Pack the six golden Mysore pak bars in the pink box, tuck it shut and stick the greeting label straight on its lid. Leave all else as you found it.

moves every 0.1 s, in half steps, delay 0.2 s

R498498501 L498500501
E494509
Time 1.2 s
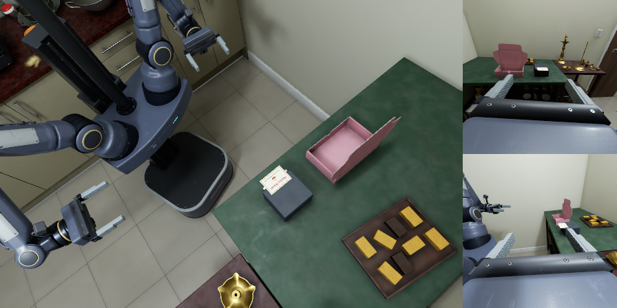C563 R387667302583507556556500417110e311609319 L452675424548507413412500452110e408594469

E482529
R501500502 E469549
E466554
E475539
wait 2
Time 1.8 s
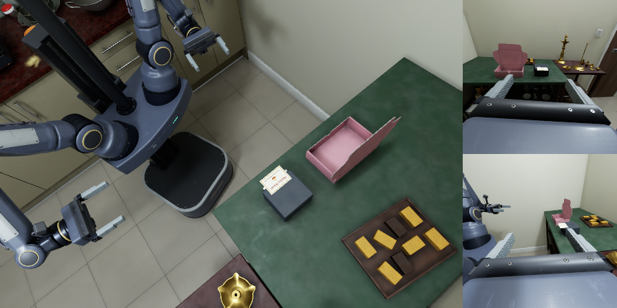C563 R388667302583507556556500417110e311609319 L451675423548507413412500452110e408594469

hold
hold
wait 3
R501500501
R508502500499502501500
R516506499500506503500
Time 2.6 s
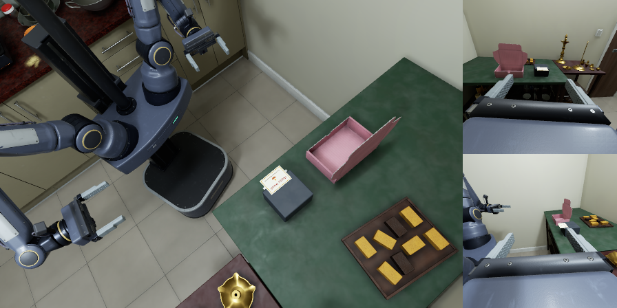C563 R388667302583507556556500417110e311609319 L452675423548507413412500452110e408594469

R526510498500508506500e497502497
R533512496501510507500e494506497
R540514495500512508500e496506496
R545518495501514510500e497504494
R552520494501518513500e496506493
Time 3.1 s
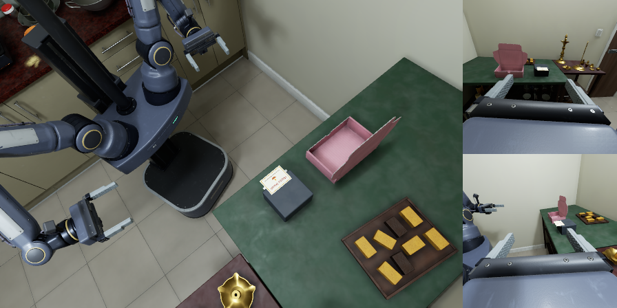C563 R394669301586510551551503414110e311610319 L452675424548507413412500452110e408594469

R557522493503520514500e494506494
R555522494503522514500e496506496
R557522496503524514500e496506493
R555522497502526517500e494508494
R552522497504528518500e494508494
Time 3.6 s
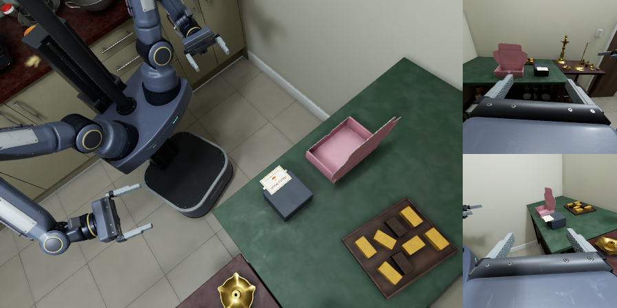C563 R408675299591520536535510407110e310612317 L452675423548507413412500452110e408594469

R548524498505530520500e495510491
R544524500507530521500e495510491
R535522502507530521500e495510491
R525522503505532520500e495510491
R515520505504532521500e493510490
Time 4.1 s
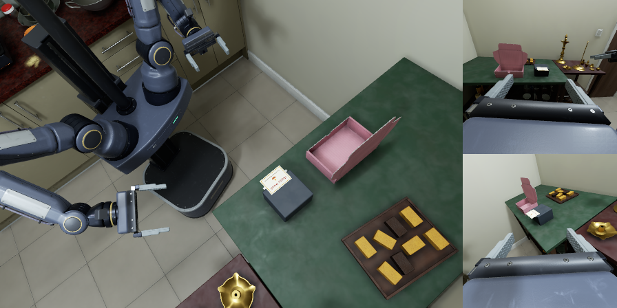C563 R421681299593535514508518402110e308614314 L452675424548507413412500452110e408594469

R507520504504532521500e493512490
R498518504504532521500e495512491
R490518507501532521500e495512491
R481516507500530520500e495512491
R476512507498530518500e495512491
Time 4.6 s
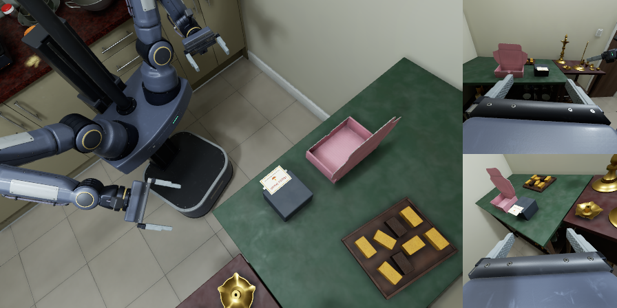C563 R424687300585552490476520405110e307617311 L452675424548507413412500452110e408594470

R469510505498530518500e495512491
R465506503497528517500e496510493
R463504502495526515500e496508493
R463502502494524514500e499508493
R463500502494522511500e497508494
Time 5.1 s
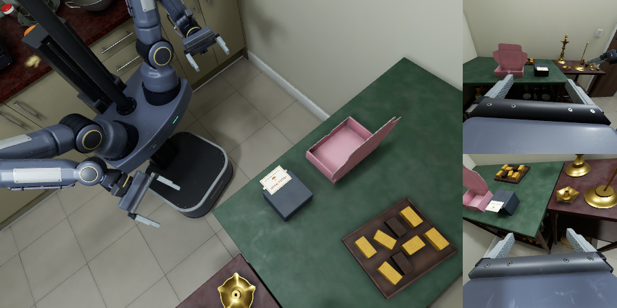C563 R417690301570564468449513415110e305620309 L452675424548507413412500452110e408594469

R465498501496518510500e497508494
R466498499494516508500e497506494
R472496499494514508500e499504496
R477496499494512506500e500504497
R483496500497508503500e499504499
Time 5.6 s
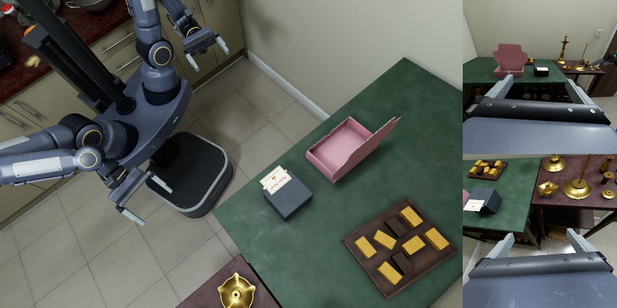C563 R408690301557568453434503425110e304623308 L452675424548507413412500452110e408594470

R489498500499506501500e499500499
Re501500499
R499500501
hold
hold
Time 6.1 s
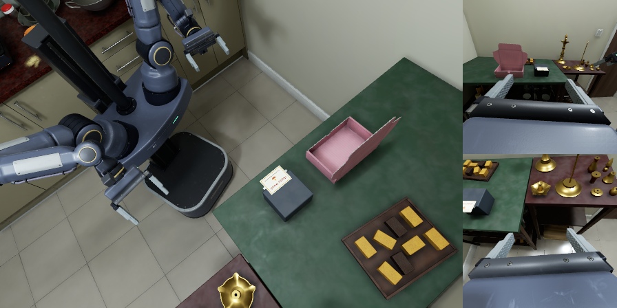C563 R405689301552568449430500429110e304623307 L452675424548507413412500452110e408594469

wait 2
B502502500
B508505500
B517510500
L504500502 B525516500
B532521500
B539526500
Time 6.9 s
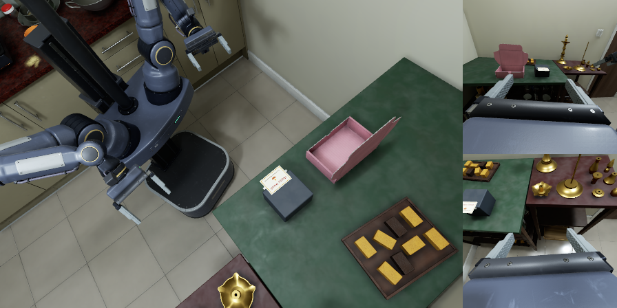C563 R408689301553568449430501428110e308623307 L454674424548507413412501452110e411594469

B544529500
B548532500
B553535500
B557537500
B560539500
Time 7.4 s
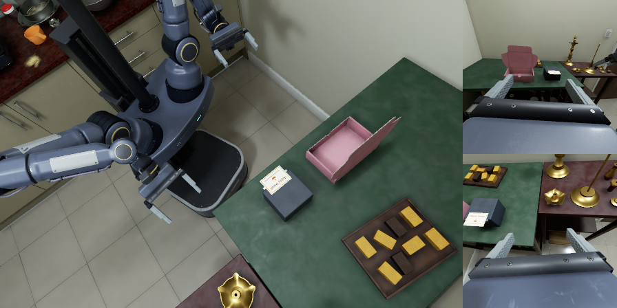C563 R433689301553568449430500428110e333623307 L480675423548507413412500452110e436594469

B561540500
B561540500
B560539500
B557537500
B553534500
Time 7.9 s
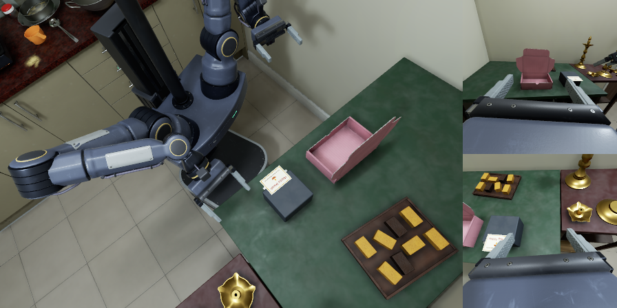C563 R470689300552568449430500428110e370623307 L517675423548507413412500452110e473594469

B550533500
B545530500
B540526500
B533521500
B525516500
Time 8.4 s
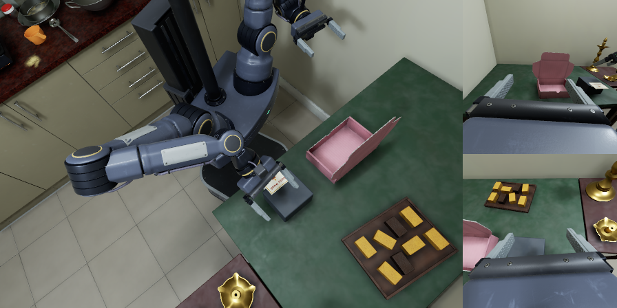C563 R503689300552568449430500428110e402623306 L550675423548507413412500452110e506594468

B516511500
B509506500
hold
hold
hold
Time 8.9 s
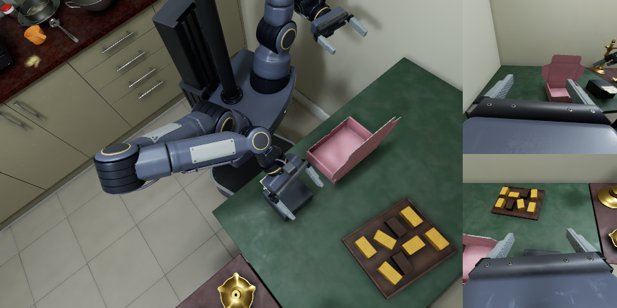C563 R517689300552568449430500429110e416623306 L564675423548507413412500452110e520594468

L500500500
hold
hold
hold
R512506489503502503491 L507502493504504502500
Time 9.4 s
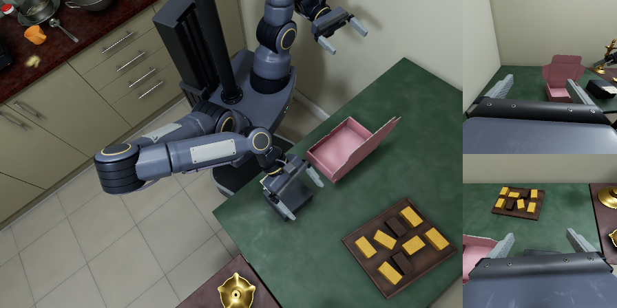C563 R517689300552568449430500428110e416623306 L564675422548507413412500452110e520594468

R527514474506506506470 L516502482511508503500
R546522456511510509500e567498469 L526504469520514506500
R561530442514514512460e582520449 L535506461527518508500
R572538434515516513460e593542436 L539506457530520508500
R576542435515516513460e596554438 L539504460530520508500
